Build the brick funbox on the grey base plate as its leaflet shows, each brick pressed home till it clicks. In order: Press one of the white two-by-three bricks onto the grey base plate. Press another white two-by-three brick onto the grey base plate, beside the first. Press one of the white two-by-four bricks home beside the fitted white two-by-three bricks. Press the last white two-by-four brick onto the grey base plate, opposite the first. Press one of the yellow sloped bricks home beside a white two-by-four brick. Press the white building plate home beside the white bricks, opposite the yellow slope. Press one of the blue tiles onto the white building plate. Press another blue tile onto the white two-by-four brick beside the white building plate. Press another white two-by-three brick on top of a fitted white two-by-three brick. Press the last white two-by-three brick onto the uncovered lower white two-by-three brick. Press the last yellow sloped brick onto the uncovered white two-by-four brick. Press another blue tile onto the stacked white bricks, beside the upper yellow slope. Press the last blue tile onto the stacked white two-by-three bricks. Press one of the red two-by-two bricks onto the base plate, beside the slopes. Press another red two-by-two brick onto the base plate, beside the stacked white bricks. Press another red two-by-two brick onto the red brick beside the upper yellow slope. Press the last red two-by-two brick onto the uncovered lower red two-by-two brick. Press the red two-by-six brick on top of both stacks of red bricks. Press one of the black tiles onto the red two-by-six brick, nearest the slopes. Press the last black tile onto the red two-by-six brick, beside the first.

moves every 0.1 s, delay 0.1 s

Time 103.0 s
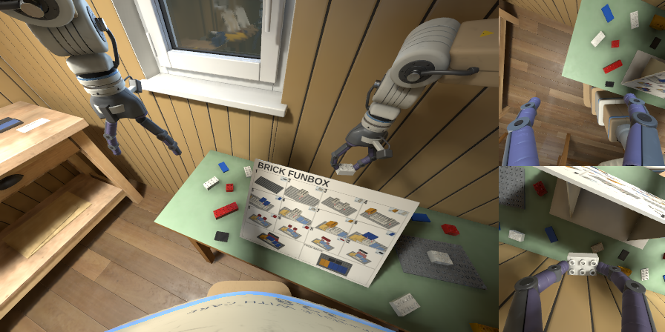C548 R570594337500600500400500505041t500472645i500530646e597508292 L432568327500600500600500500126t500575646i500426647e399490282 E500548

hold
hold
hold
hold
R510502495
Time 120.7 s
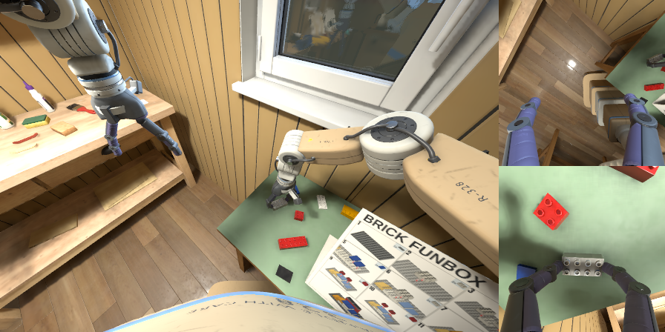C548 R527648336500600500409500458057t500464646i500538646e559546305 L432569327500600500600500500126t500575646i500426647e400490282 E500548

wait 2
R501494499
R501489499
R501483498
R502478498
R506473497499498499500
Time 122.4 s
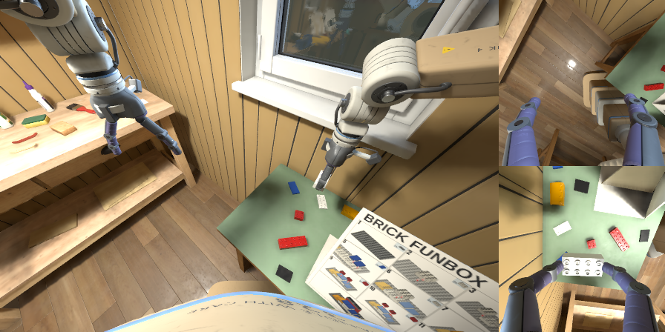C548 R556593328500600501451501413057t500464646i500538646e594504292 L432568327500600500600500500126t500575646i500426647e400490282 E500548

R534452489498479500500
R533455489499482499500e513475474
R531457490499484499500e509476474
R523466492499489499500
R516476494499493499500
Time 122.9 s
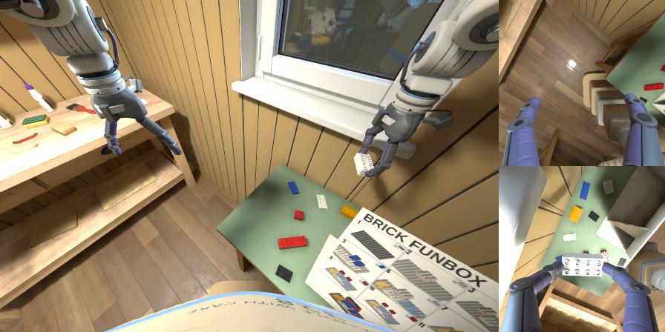C548 R572571323500600500480500402057t500464646i500538646e602492278 L432568327500600500600500500126t500575646i500426647e400490282 E500548

R508487497500496499500e497492494
Re496495499
hold
hold
hold
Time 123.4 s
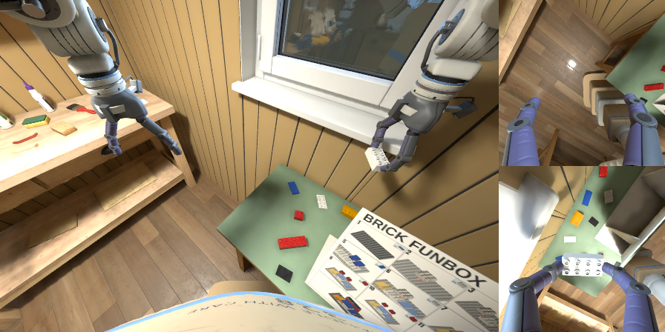C548 R574568323500600500484500401057t500464646i500538646e602490276 L432568327500600500600500500126t500575646i500426647e400490282 E500548

hold
R499499498
hold
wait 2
B499499498
B497494489
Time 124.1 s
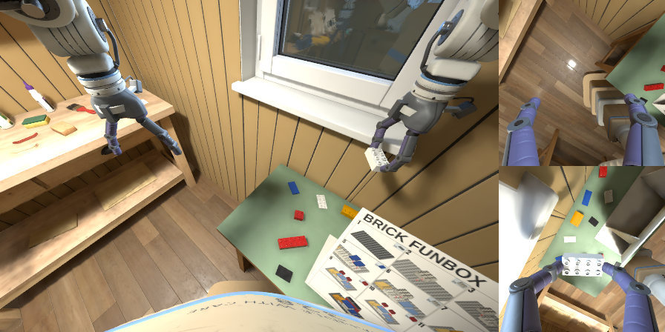C548 R574569323501600500484500401057t500464646i500538646e602490275 L432568327500600500600500500126t500575646i500426647e401490282 E500548

R500499498 B493488477
R502499498500500501500 B489482465
B486477455
B482471445
R501499498 B478467436
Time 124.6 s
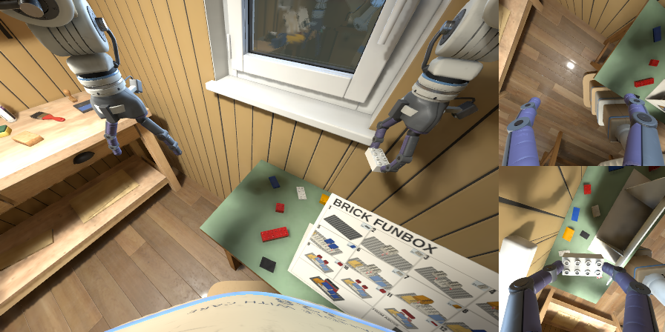C548 R574568323500600500484500401057t500464646i500538646e603490275 L433568326500600500600500500126t500575646i500426647e401490281 E500548

B477464430
B475461424
B474461424
R499499499 B474460423
B475462426
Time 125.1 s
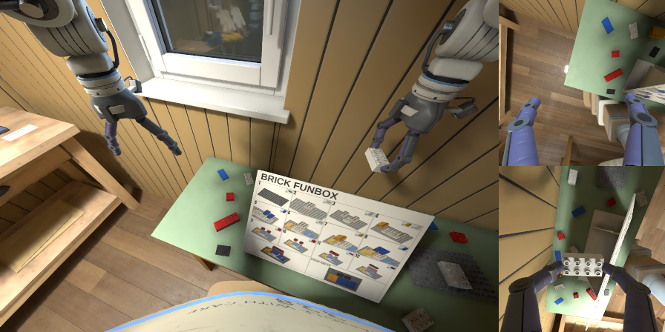C548 R574569322500600500484500401057t500464646i500538646e602490275 L432568326500600500600500500126t500575646i500426647e400490282 E500548

B476464428
B478467435
B481471444
B484475452
B488480463
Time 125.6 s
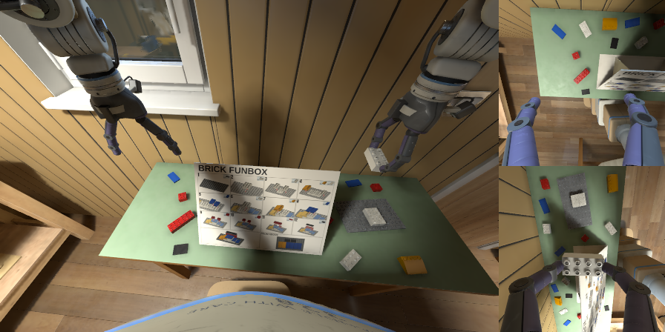C548 R574569323500600500484500401057t500464646i500538646e601490276 L432568327500600500600500500126t500575646i500426647e399490282 E500548

B492486474
B496493486
hold
hold
hold
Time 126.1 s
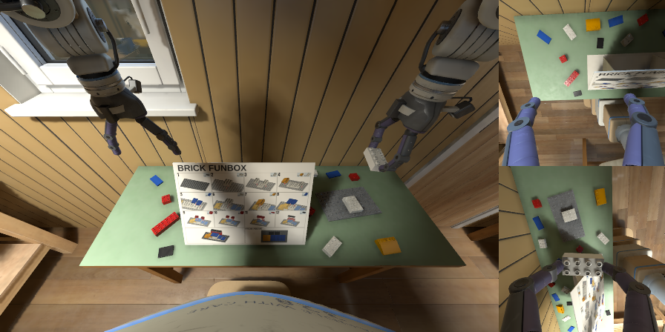C548 R574568323500600500484500401057t500464646i500538646e602490276 L432568327500600500600500500126t500575646i500426647e400490282 E500548

hold
R501500498
R502508500500499500500
R504519502500498500500 L499499499
R508532504500496500500
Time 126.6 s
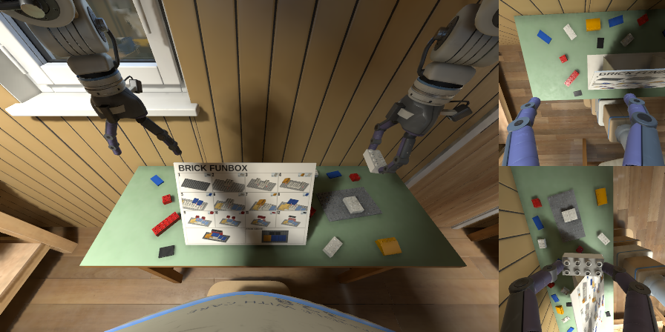C548 R575573324500600500485500401057t500464646i500538646e603492277 L432568327500600500600500500126t500575646i500426647e400490282 E500548

R512544506500494500500
R514553506501493500500
R515555507501492500500e512537516
R514554507501491500500e511543517
R514556507501491500500e510546515
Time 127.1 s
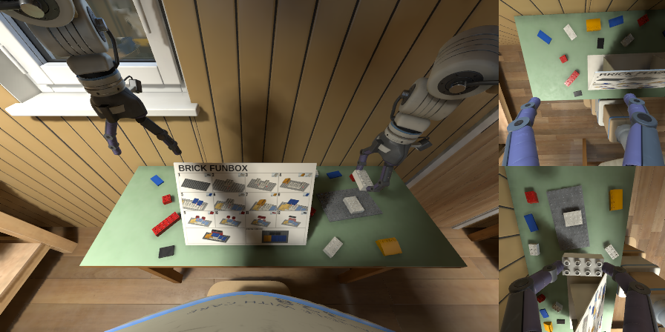C548 R582601328500600499499499400057t500464646i500538646e609510285 L432568327500600500600500500126t500575646i500426647e400490282 E500548

R514556508501491500500e507547513
R514555507501492500500e504543510
R514555506502493500500
R512550506502494500500e495536508
R508539504501495500500e494529507
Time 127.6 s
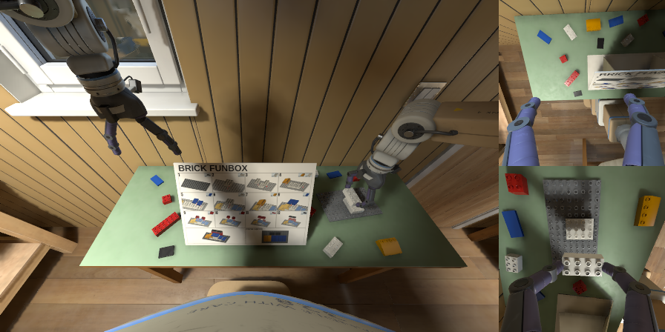C548 R590631332500600499513499401057t500464646i500538646e610532291 L432568327500600500600500500126t500575646i500426647e400490282 E500548

R504524502501497500500e495519505
R501511500
hold
hold
R499498500
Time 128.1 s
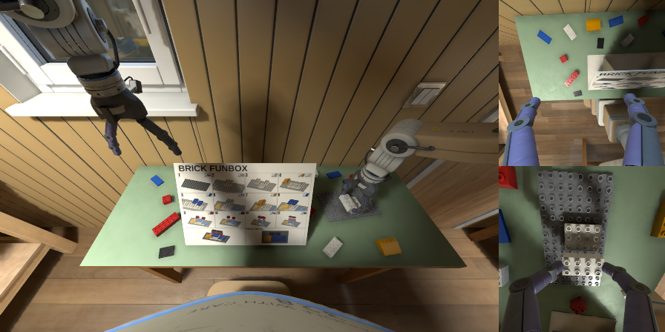C548 R591639333500600500516500401057t500464646i500538646e609537292 L432568327500600500600500500126t500575646i500426647e400490282 E500548

hold
hold
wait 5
R500498498
hold
R500498498
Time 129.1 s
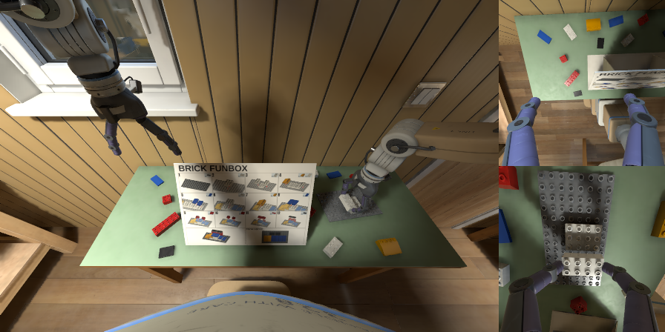C548 R591639333500600500516500401057t500464646i500538646e609537291 L432568327500600500600500500126t500575646i500426647e400490282 E500548

hold
hold
R498508499
R497516499
R499514499
R501508499
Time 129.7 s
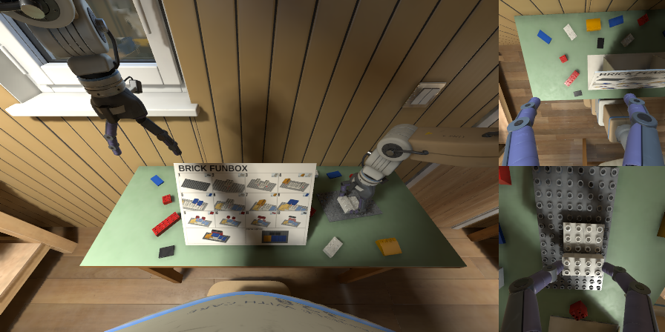C548 R591644333500600499516500401057t500464646i500538646e608540292 L432568327500600500600500500126t500575646i500426647e400490282 E500548

R500505499501499500500
R500503499
hold
hold
hold
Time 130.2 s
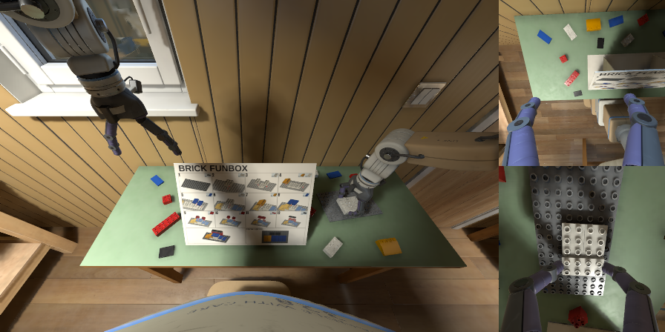C548 R591646333500600500517500401057t500464646i500538646e608541293 L432568327500600500600500500126t500575646i500426647e400490282 E500548

hold
hold
R500499499500501500500
hold
hold
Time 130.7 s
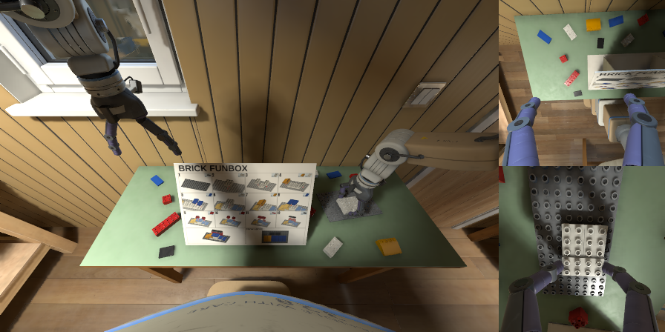C548 R591646333500600500516500401057t500464646i500538646e607542293 L432568327500600500600500500126t500575646i500426647e400490282 E500548

R500500499
R500502499
R500505499
R500508499
R500510499
R501511499502500500500
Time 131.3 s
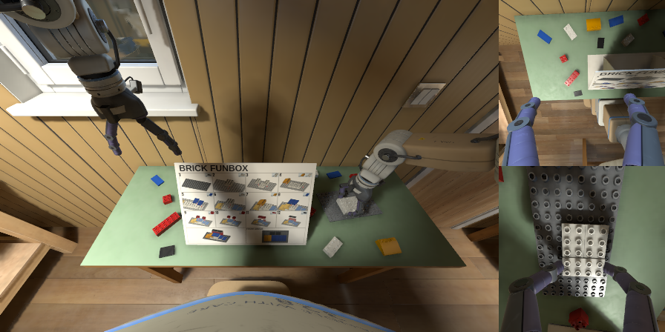C548 R592647334500600500516500401057t500465645i500538646e607543294 L432568327500600500600500500126t500575646i500426647e401490283 E500548

R501510498503500500500
R501510498499500500500
R501508498495500499500
R500503498497501500500
R500497498501500500500
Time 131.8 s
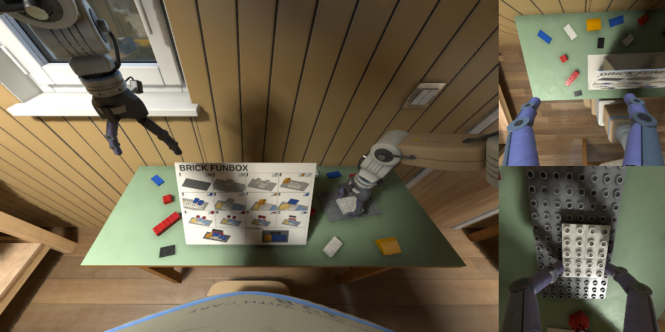C548 R592648334500600498516498401057t500466645i500539646e606543294 L432569327500600500600500500126t500575646i500426647e401490283 E500548

R501497497502500500500
hold
R500497498
hold
hold
hold
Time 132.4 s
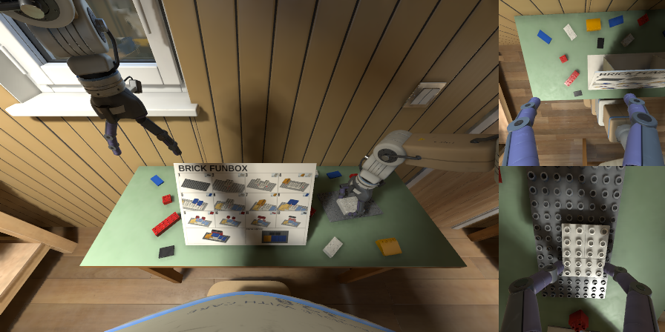C548 R591647333500600500515500401057t500465645i500539646e607543293 L432568327500600500600500500126t500575646i500426647e400490282 E500548

Rt500513497i500479496
R499497499t500499500i500499500
R499496499t500498500i500502500
R499496499t500496500i500504500
R500493498t500490500i500509500
R500489498t500489500i500509500
R499485499t500493500i500504500
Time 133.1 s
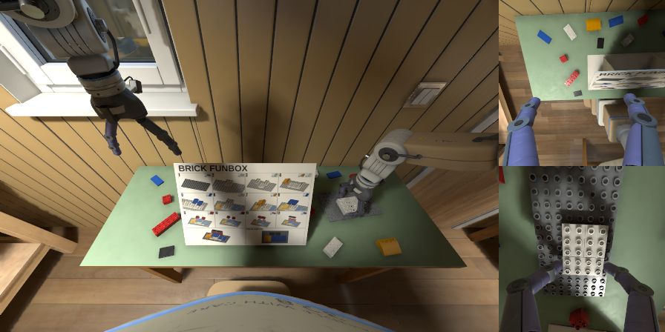C548 R591645333500600500515500401071t500457645i500545646e608541292 L432568327500600500600500500126t500575646i500426647e400490282 E500548

R498481497500501500500t500498501
R494478489500506500500i500498500
R488478479500513500500
R479483465500522500500
R472490455500530500500
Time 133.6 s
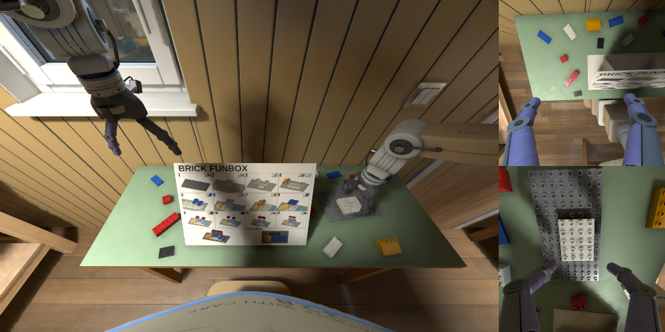C548 R588635327500600501502501400077t500453646i500547646e614536288 L432568327500600500600500500126t500575646i500426647e400490282 E500548

R469496449499536500500e507503494
R469500449499539501500e501506499
R470504452499538501500e495510504
R473508457499534501500e490511508
R481512468499526500500e491514508
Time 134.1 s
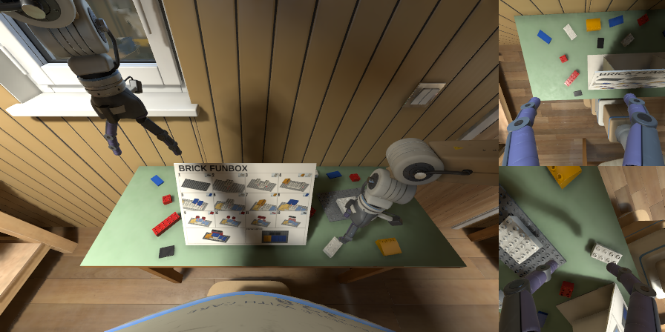C548 R572635302500600501439501421077t500453646i500547646e615539287 L432568327500600500600500500126t500575646i500426647e400490282 E500548

R489513482499517500500e493513506
R495509491499509501500
hold
hold
hold
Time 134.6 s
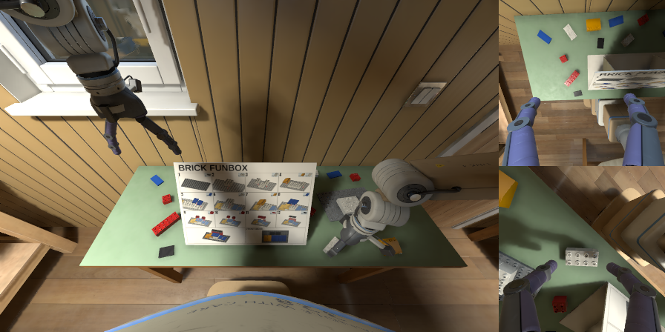C548 R568639295500600500423500436077t500453646i500547646e613542288 L432568327500600500600500500126t500575646i500426647e400490282 E500548

hold
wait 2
R499505500
R499512500
R500515500500501499500
R500515499
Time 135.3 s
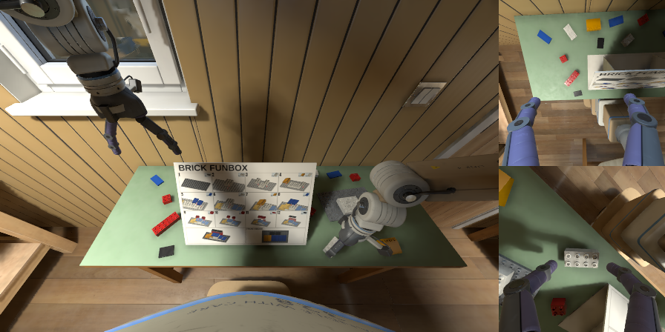C548 R568643295500600500423500436077t500453646i500547646e612546289 L432568327500600500600500500126t500575646i500426647e400490282 E500548

R499511499
R500506499
R500502499
hold
hold
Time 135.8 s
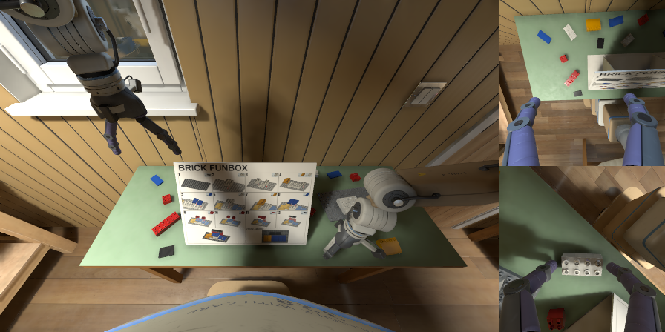C548 R568648295501600500422501437077t500453646i500547646e611548289 L432568327500600500600500500126t500575646i500426647e400490282 E500548

hold
Rt500510500i500488500
hold
Rt500510500i500488500
Rt500501500i500497500
Rt500510498i500484497
Rt500520495i500470492
Rt500526493i500463488
hold
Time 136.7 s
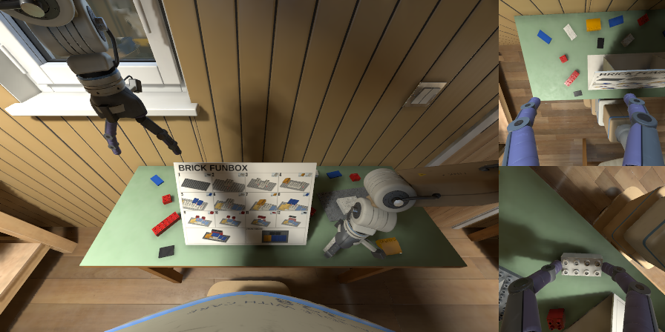C548 R568648295501600500422501437057t500463646i500537646e611548289 L432568327500600500600500500126t500575646i500426647e400490282 E500548

Rt500527493i500461487
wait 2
R499494499
R499489499
R500483499
R501479500500499500500
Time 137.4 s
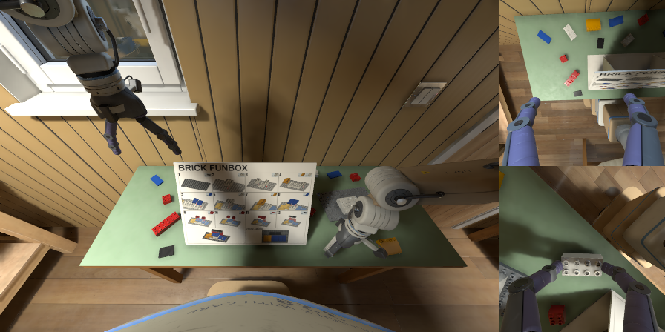C548 R568644295501600500422501437057t500463646i500537646e612546289 L432568327500600500600500500126t500575646i500426647e400490282 E500548

R508479507500495500500
R517480516500491500500
R529484526499484500500
R539489535499477500500e513485488
R542493538500472500500
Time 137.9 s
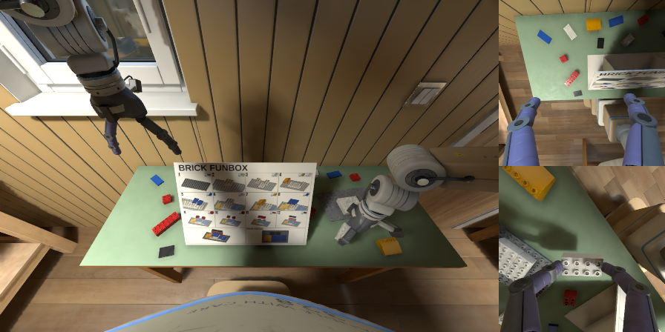C548 R579635306500600499439499421057t500463646i500537646e619537283 L432568327500600500600500500126t500575646i500426647e400490282 E500548

R543495540501468500500
R543498539501466499500
R543500539501467499500
R540501537501470499500
R537503535501473499500
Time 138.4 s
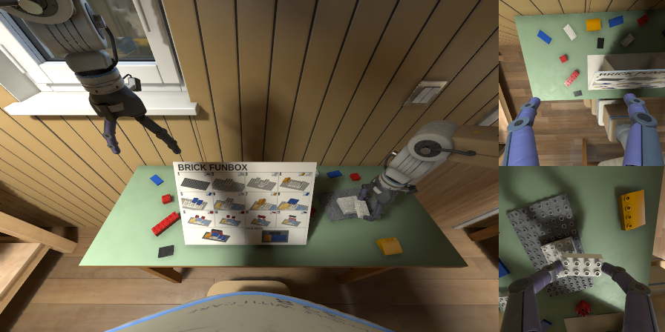C548 R602634328499600499493499400057t500463646i500537646e618535284 L432567327500600500600500500126t500575646i500426647e400489282 E500548

R528506525501480499500
R516506515501487499500
R507504506
R501501501501498499500
hold
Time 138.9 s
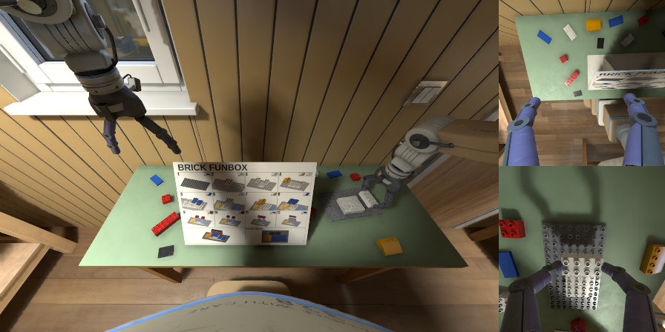C548 R611637336500600500515500401057t500463646i500537646e613537289 L432567327500600500600500500126t500575646i500426647e400489282 E500548

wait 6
R499498498
hold
hold
hold
R499503499
